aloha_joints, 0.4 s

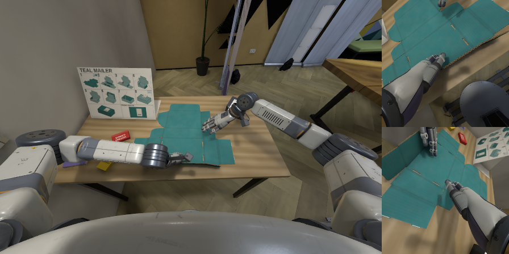R joints 56 42 -66 90 85 -70 -43, 531 -168 836, -4 -17 -98, 13 98 -17, 29, tips 55 104 74, 27 143 97, 5 152 104, -18 145 97, -40 123 85. L joints 62 40 -98 132 41 -78 97, 316 63 812, -40 -14 -91, -92 7 39, 31, tips 55 -104 75, 27 -143 97, 4 -157 97, -18 -144 99, -40 -123 85. Torso joints 695. Base. Head 0 52. Camera 124 -1 1400, 62 0 -79, 0 -100 0
[1.075, 0.705, -1.715, 2.304, 0.721, -1.362, 1.693, 0.33, 0.055, -0.104, 0.075, 0.027, -0.143, 0.097, 0.004, -0.157, 0.097, -0.018, -0.144, 0.099, -0.040, -0.123, 0.085, 0.980, 0.741, -1.151, 1.573, 1.476, -1.225, -0.747, 0.30, 0.055, 0.104, 0.074, 0.027, 0.143, 0.097, 0.005, 0.152, 0.104, -0.018, 0.145, 0.097, -0.040, 0.123, 0.085, 0.695, 0.000, 0.000, 0.000, 0.001, 0.907]

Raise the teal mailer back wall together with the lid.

[1.063, 0.708, -1.715, 2.243, 0.865, -1.310, 1.633, 0.18, 0.055, -0.104, 0.075, 0.027, -0.144, 0.097, -0.002, -0.126, 0.123, -0.015, -0.135, 0.108, -0.040, -0.123, 0.086, 0.919, 0.831, -1.090, 1.579, 1.429, -1.083, -0.574, 0.30, 0.055, 0.104, 0.075, 0.027, 0.143, 0.097, 0.004, 0.154, 0.101, -0.017, 0.145, 0.098, -0.040, 0.122, 0.085, 0.694, 0.000, 0.000, 0.000, 0.001, 0.907]
